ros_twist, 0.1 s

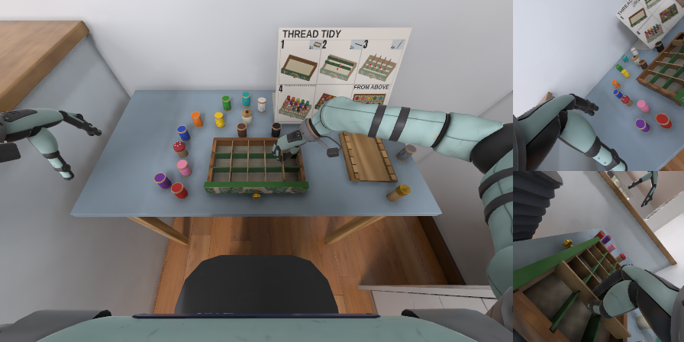R 468 -81 50, 2 9 -100, -3 100 9, 0, tips 13 32 104, 17 44 105, 3 44 105. L 339 322 258, 0 0 -100, -100 0 0, 81, tips 13 10 103, 18 -89 104, 3 -89 105. Base. Head 0 52. Camera 132 1 532, 52 0 -86, 0 -100 0

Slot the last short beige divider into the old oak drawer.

right_twist: {linear: {x: 0.000, y: -0.002, z: -0.048}, angular: {x: 0.00, y: 0.00, z: 0.00}}
right_gripper: {position: 0.000}
right_thumb: {thumb_x: 0.000, thumb_y: 0.000, thumb_z: 0.000}
right_index: {index_x: 0.000, index_y: 0.000, index_z: 0.000}
right_middle: {middle_x: 0.000, middle_y: 0.000, middle_z: 0.000}
left_twist: {linear: {x: 0.000, y: 0.000, z: 0.000}, angular: {x: 0.00, y: 0.00, z: 0.00}}
left_gripper: {position: 0.081}
left_thumb: {thumb_x: 0.000, thumb_y: 0.000, thumb_z: 0.000}
left_index: {index_x: 0.000, index_y: 0.000, index_z: 0.000}
left_middle: {middle_x: 0.000, middle_y: 0.000, middle_z: 0.000}
cmd_vel: {linear: {x: 0.000, y: 0.000}, angular: {z: 0.00}}
head: {pan: 0.00, tilt: 0.00}
